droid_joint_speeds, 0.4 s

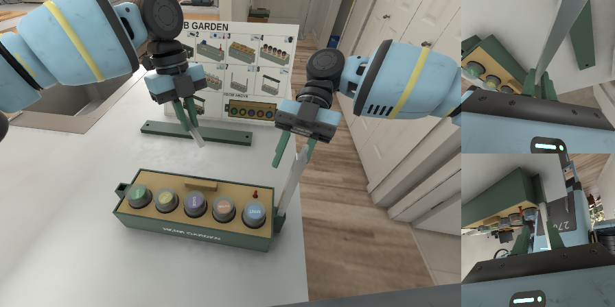R joints 119 40 -100 89 153 -94 81, 406 -140 1053, -72 47 -51, -56 -83 1, 34. L joints 123 14 -89 65 110 -97 85, 553 52 1052, -19 -13 -97, 52 -85 1, 13. Torso joints 433. Base. Head -6 47. Camera 179 -8 1343, 68 -7 -73, -10 -100 0

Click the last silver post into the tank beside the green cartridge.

[0.00, 0.00, 0.00, 0.00, 0.00, 0.00, 0.00, 0.69, 0.06, 0.17, -0.02, 0.43, -0.24, 0.01, -0.39, 1.00, 0.000, 0.000, 0.000, 0.000, 0.00, 0.00]
